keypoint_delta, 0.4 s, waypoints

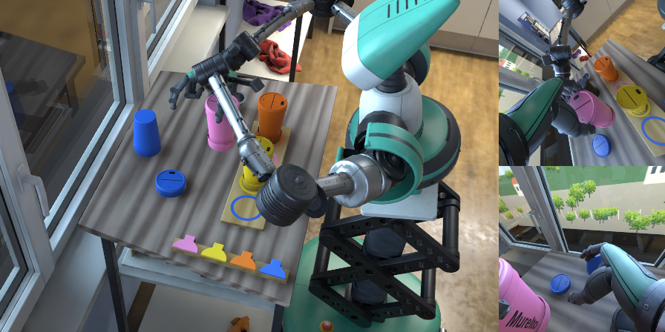R -94 1150 1294, -19 72 -67, -98 -6 21, 81, tips 15 0 124, 24 96 126, 7 97 125, -10 40 66, -22 39 60. L -8 1055 1201, -5 100 4, -25 2 -97, 74, tips 15 -4 125, 23 -92 126, 6 -94 125, -10 -43 56, -22 -41 51. Base. Camera 1333, 4 72 69, 100 -5 0

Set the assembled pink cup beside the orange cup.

R414468511526557609532564592t500499500i500499500m500498500r500500500l501500499 L539467531471499540543503461t505442484i498528498m500532493r500500500l500500500 B500500500
